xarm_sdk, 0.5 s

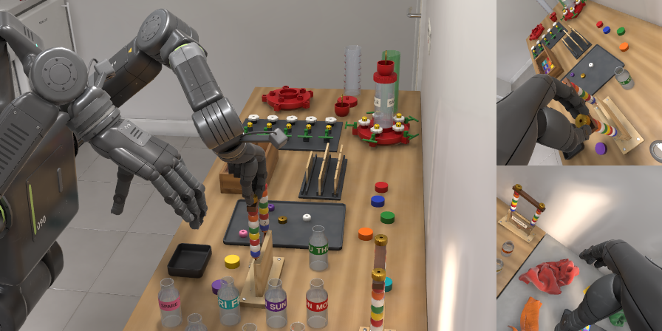R 436 -304 432, 0 0 -100, 100 0 0, 96, tips 15 -12 123, 21 106 124, 4 106 125, -13 107 122, -28 104 102. L 488 66 247, 0 0 -100, -15 -99 0, 13, tips 15 -32 124, 23 -59 125, 6 -62 125, -10 -43 56, -22 -41 51. Base. Camera 745 -1081 914, -20 87 -46, 98 20 -5
right.set_servo_cartesian([436.4, -303.6, 431.7, -180.0, 0.1, 90.0])
right.set_gripper_position(850)
right.move_thumb(15.0, -12.0, 123.1)
right.move_index(21.1, 105.6, 124.2)
right.move_middle(4.0, 106.3, 125.3)
right.move_ring(-12.5, 106.7, 121.6)
right.move_little(-28.1, 104.4, 102.2)
left.set_servo_cartesian([487.5, 65.8, 247.4, 179.8, 0.0, -8.6])
left.set_gripper_position(118)
left.move_thumb(14.9, -32.4, 124.0)
left.move_index(23.3, -59.1, 125.0)
left.move_middle(6.4, -62.4, 125.0)
left.move_ring(-9.9, -43.0, 55.8)
left.move_little(-21.7, -41.5, 51.0)
base.move(0.0, 0.0, 0.0)

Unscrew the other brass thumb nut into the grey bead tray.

right.set_servo_cartesian([436.3, -303.6, 431.6, -179.9, 0.1, 90.0])
left.set_servo_cartesian([488.0, 64.9, 256.9, 180.0, 0.2, 29.9])
left.set_gripper_position(5)
left.move_thumb(16.6, -48.2, 118.9)
left.move_index(21.9, -51.3, 122.3)
left.move_middle(5.7, -53.6, 121.9)
left.move_ring(-10.1, -43.3, 55.6)
left.move_little(-20.9, -40.6, 51.7)
